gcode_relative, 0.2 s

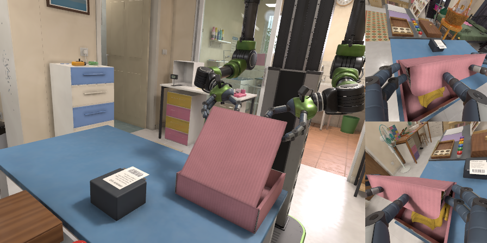R 515 -87 997, 71 46 -54, 42 -89 -21, 77, tips 0 -43 146, 12 59 147, -12 44 146. L 515 89 997, 71 -46 -54, -42 -88 20, 77, tips 0 42 146, 12 -59 147, -12 -45 147. Base. Camera 1237 244 1188, -79 -54 -28, -58 81 8

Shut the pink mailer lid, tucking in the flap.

T1 G91 G1 X-6.0 Y0.1 Z-6.6 A-0.4 B-1.3 C0.4 S62.0
T2 G91 G1 X-6.0 Y-0.1 Z-7.0 A0.4 B-1.3 C-0.4 S75.8
T2 M100 (thumb) 0.0 0.0 -1.1
T2 M100 (middle) 0.0 -3.6 -1.0
